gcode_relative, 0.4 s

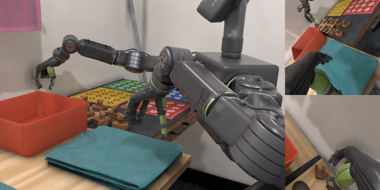R 683 -410 866, 7 -3 -100, 96 -26 8, 33, tips 15 23 125, 24 71 125, 7 71 125, -10 40 66, -21 39 60. L 298 150 892, 0 0 -100, -50 87 0, 96, tips 15 12 123, 21 -106 124, 4 -106 125, -13 -107 122, -28 -104 102. Base. Camera 420 926 1201, -12 -95 -27, -99 12 2

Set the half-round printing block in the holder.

T1 G91 G1 X-3.1 Y1.7 Z0.7 A0.0 B0.1 C1.0 S42.5
T1 M100 (thumb) 0.1 -6.9 -0.1
T1 M100 (index) -0.9 7.2 0.0
T1 M100 (middle) -0.2 7.0 -0.1
